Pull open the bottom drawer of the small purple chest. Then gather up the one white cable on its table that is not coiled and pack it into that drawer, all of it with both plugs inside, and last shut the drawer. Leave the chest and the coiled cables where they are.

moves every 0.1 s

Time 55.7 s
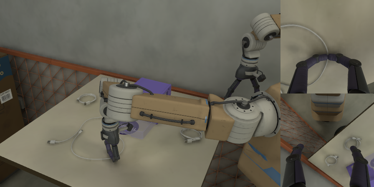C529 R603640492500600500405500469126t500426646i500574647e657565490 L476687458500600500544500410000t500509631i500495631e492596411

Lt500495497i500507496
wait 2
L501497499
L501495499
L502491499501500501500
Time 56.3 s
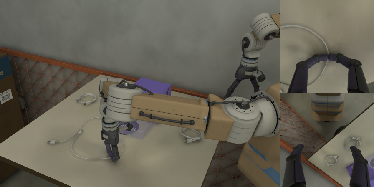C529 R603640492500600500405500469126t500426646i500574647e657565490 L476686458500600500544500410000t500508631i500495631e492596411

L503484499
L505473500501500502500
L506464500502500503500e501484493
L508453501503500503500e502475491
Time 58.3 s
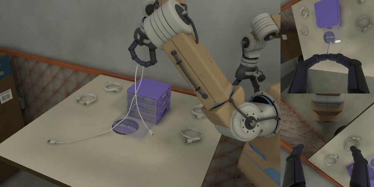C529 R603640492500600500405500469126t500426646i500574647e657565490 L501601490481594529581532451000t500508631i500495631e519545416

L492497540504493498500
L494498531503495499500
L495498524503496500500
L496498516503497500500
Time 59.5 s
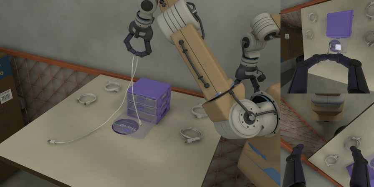C529 R603640492500600500405500469126t500426646i500574647e657565490 L498600508481593533587532461000t500508631i500495631e528549434

L502499498
hold
hold
hold
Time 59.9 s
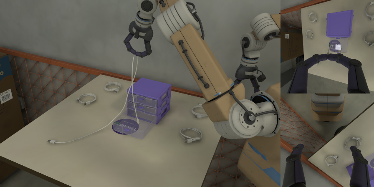C529 R603640492500600500405500469126t500426646i500574647e657565490 L498600508481593533587532461000t500508631i500495631e527548434

hold
L502499499
hold
hold
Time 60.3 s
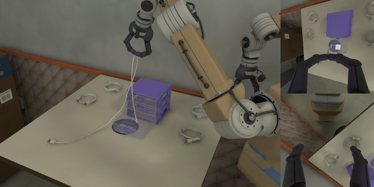C529 R603640492500600500405500469126t500426646i500574647e657565490 L498600508481593533587532461000t500508631i500495631e527548434

hold
hold
hold
hold
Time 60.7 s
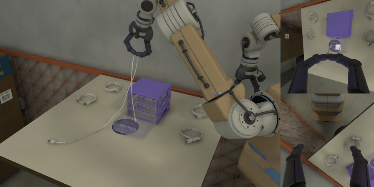C529 R603640492500600500405500469126t500426646i500574647e657565490 L498600508481593533587532461000t500508631i500495631e527549434

hold
hold
hold
hold
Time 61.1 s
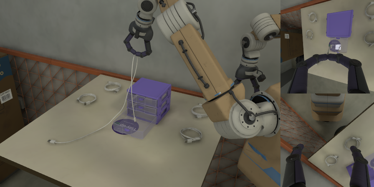C529 R603640492500600500405500469126t500426646i500574647e657565490 L498600508481593533587532461000t500508631i500495631e527549434

hold
hold
hold
hold
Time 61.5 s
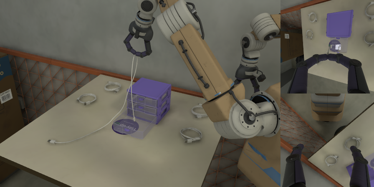C529 R603640492500600500405500469126t500426646i500574647e657565490 L498600508481593533587532461000t500508631i500495631e527549434

hold
hold
hold
hold
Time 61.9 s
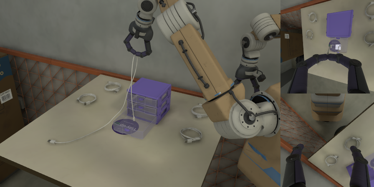C529 R603640492500600500405500469126t500426646i500574647e657565490 L498600508481593533587532461000t500508631i500495631e527549434

hold
hold
hold
L502502499499501500500
L502507499498503500500
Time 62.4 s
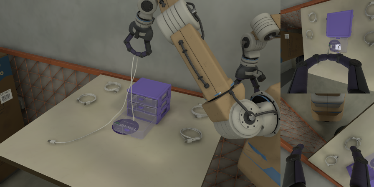C529 R603640492500600500405500469126t500426646i500574647e657565490 L498601508481593532586531460000t500508631i500495631e527549434

L501515499496507501500
L501521498494510501500
L501526498493513501500
L502527498493515501500
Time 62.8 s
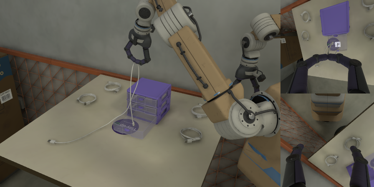C529 R603640492500600500405500469126t500426646i500574647e657565490 L498610508484595527579529446000t500508631i500495631e525552436

L502528498493519502500
L501526498492523504500
L501525498492531505500
L501524498492538506500e494515510
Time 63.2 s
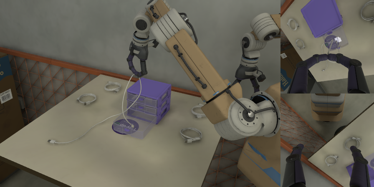C529 R603640492500600500405500469126t500426646i500574647e657565490 L498622507488597521553524418000t500508631i500495631e524556439

L501524498492542506500e493518511
L501524498492544506500e496517513
L500523497492544505500e499515512
L501523497492546505500e500516513
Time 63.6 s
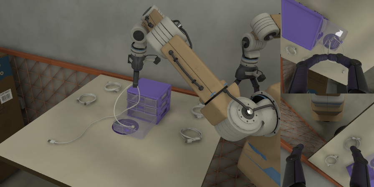C529 R603640492500600500405500469126t500426646i500574647e657565490 L497634507491598515490514402000t500508631i500495631e521562443

L501524498493546504500e500518514
L501524498493546504500e501519514
L501524497494546504500e501518514
L501523498494546503500e501519512
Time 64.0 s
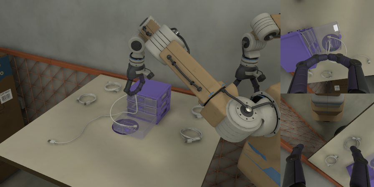C529 R603640492500600500405500469126t500426646i500574647e657565490 L497645506494599509428502430000t500508631i500495631e520569447

L501523498495546502500e502518512
L501523498496546502500e502520512
L501523497496546501500e502521511
L501523497496546501500e502522511
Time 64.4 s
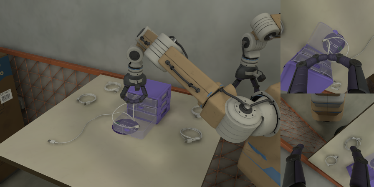C529 R603640492500600500405500469126t500426646i500574647e657565490 L497656506498600505400498493000t500508631i500495631e521577451

L501523498497546501500e502521510
L502523498498545501500e503519508
L502524498498546501500e504522509
L502523500499546501500e505523509
